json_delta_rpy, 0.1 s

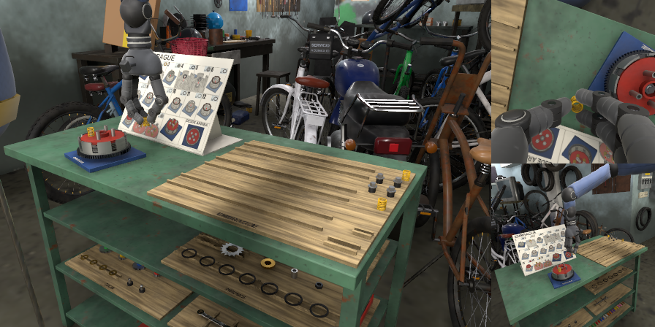R 747 8 136, 0 0 -100, 10 100 0, 5, tips 0 -13 176, 15 13 178, -15 15 178. Base. Camera -171 -511 403, 90 24 -37, 25 -97 0

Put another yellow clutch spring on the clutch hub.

{"arm": {"position": {"x": 4.0, "y": 25.6, "z": -0.3}, "rotation": {"roll": 0.0, "pitch": 0.0, "yaw": -0.4}, "grip": 0.00}}
